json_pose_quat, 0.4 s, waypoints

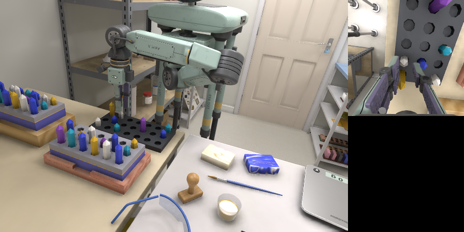R 531 -91 975, 0 1 -100, 98 20 0, 25. Base. Camera 1185 398 1370, -82 -34 -47, -42 90 9
{"arm": {"position": [0.531, -0.091, 0.975], "rotation": [0.002, -0.633, -0.774, -0.004], "gripper": 0.025}, "base": [0.000, 0.000, 0.000]}

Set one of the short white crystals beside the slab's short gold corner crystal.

{"arm": {"position": [0.527, -0.095, 0.945], "rotation": [0.001, -0.632, -0.775, 0.000]}}
